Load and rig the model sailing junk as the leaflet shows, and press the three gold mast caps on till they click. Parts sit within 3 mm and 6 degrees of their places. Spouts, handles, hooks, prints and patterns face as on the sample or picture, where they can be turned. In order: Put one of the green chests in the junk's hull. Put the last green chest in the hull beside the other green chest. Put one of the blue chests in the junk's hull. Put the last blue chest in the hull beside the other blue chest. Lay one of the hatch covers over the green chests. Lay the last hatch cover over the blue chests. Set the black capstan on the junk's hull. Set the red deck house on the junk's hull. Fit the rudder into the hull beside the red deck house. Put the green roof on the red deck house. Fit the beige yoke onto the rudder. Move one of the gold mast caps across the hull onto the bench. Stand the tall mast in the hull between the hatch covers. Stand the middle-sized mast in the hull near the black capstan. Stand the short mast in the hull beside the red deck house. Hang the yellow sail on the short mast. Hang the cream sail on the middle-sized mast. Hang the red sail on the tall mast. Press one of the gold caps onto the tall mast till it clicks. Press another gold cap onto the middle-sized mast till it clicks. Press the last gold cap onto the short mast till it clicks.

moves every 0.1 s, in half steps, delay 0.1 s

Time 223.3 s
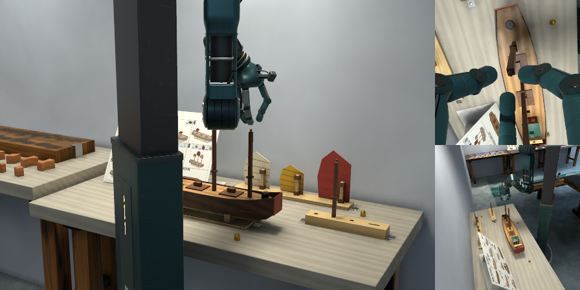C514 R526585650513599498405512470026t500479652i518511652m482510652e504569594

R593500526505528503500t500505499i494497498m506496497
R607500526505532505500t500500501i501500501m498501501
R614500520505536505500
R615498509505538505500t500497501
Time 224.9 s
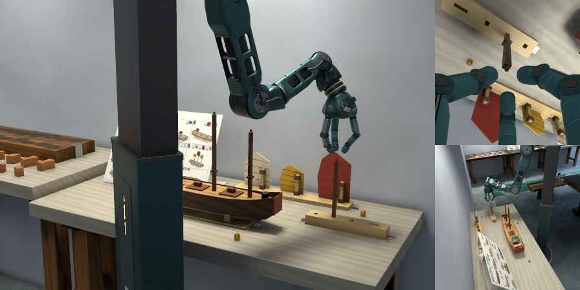C514 R587605647500600500412500548025t500479652i518510652m482510653e523566615

hold
R501518502
R502540501
R502568501
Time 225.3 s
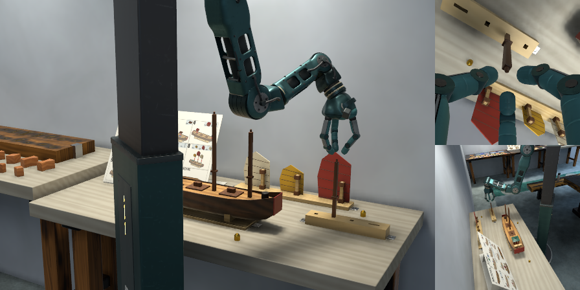C514 R587607647500600500412500548025t500479652i518510652m482510653e522566615

R502586499499502498500
R500596500
R500592500
R500574500
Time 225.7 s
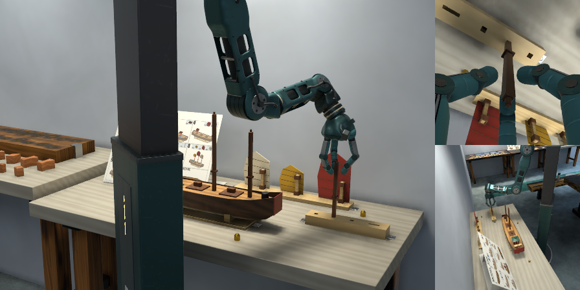C514 R588623647500600500413501549025t500479652i518510652m482510653e521567614

R500554500
R500534500
R500522500
hold
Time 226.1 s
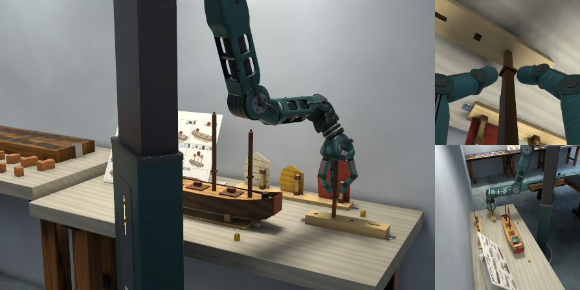C514 R588636647500600500413501549025t500479652i518510652m482510653e522566614

R500504500
hold
Rt500502500i498499500m503498500
Rt500504500i496497500m505497500
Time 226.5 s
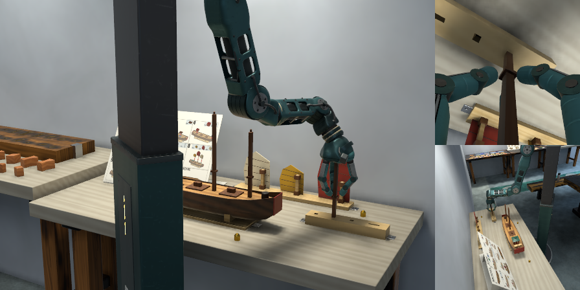C514 R588637647501600500413501549025t500479652i518510652m482510653e522566615

Rt500504500
Rt500504500i495497500m505497500
Rt500504500i495497500m505497500
Rt500504501i495497500m505497500
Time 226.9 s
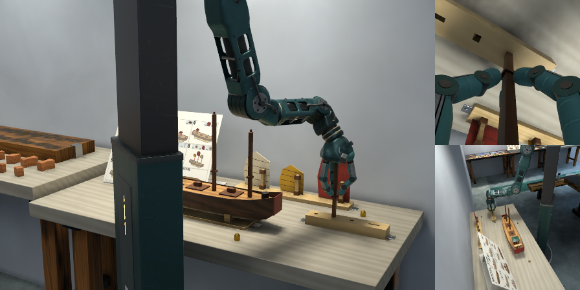C514 R588637647501600500413501549015t500484652i514508653m487508653e522566615

Rt500504500i500500499m505497499
Rt500505500i500500499m501499499
Rt500502500i497498499m503498499
Rt500504498i491495496m508496496
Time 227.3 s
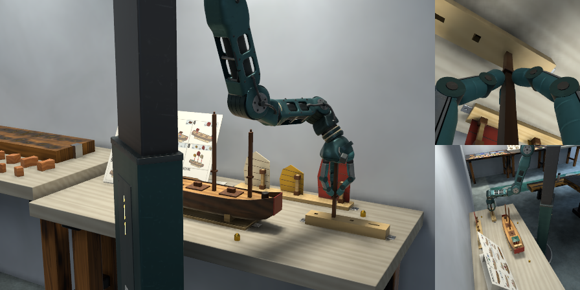C514 R588637647501600500413501549010t500488653i513508653m489506653e522566615

Rt500508495i486492493m513492492
Rt500511494i483490491m516491490
Rt500507496i488493493m512494493
Ri488493494
hold
Rm512494494
hold
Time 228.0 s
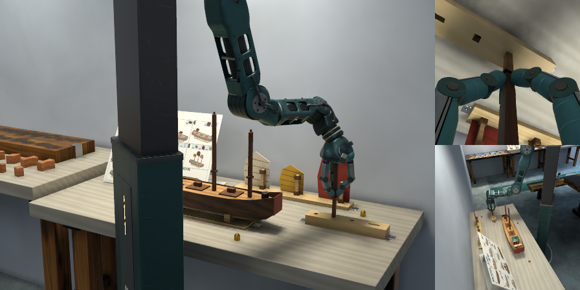C514 R588637647501600500413501549007t500489652i512507653m490506653e522566615

R500498500
R500488500
R502476499
R502462499
R497456505500498500500
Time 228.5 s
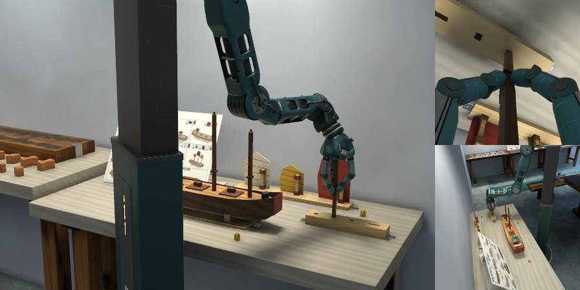C514 R588634647501600500413501549007t500489652i512507653m490506653e521567614

R478456531500488500500
R455462561500478500500m512495493
R440470582501472502500i487494493m512495493
R434476589501468502500t500507496i486493492m514494492
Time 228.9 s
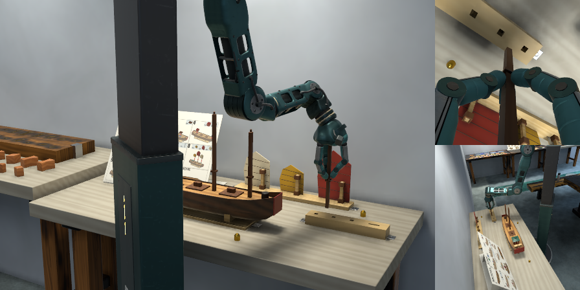C514 R582625655501600500408501539007t500489652i512507653m490506653e519567615

R433480594500466500500t500506497i487494493m512495494
R431484594500464500500t500507496i486493492m513494492
R433484594501462502500t500509496i485492492m515493492
R431484593501460502500t500507496i486493492m514494492
